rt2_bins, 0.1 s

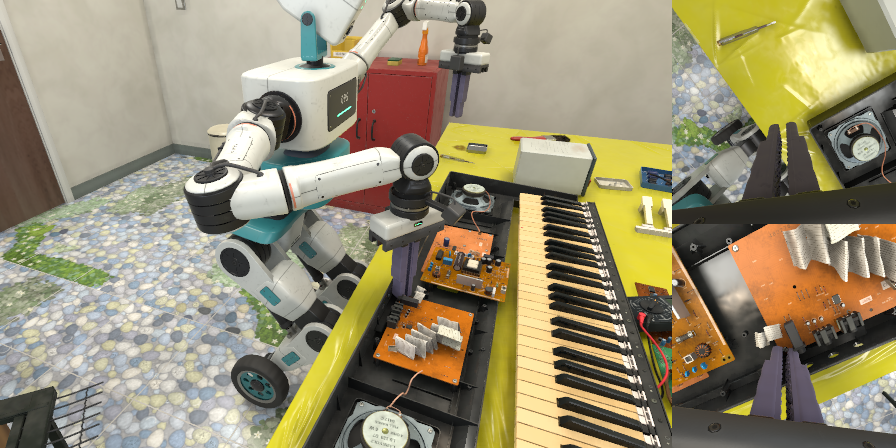R 404 -378 36, 1 0 -100, -59 -80 -1, 6. L 399 270 207, 0 0 -100, 91 -42 0, 8. Base. Camera 506 -974 516, -32 81 -50, 93 36 0

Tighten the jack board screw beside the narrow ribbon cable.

0 129 128 128 129 128 108 254 128 128 128 128 128 128 238 128 128 128
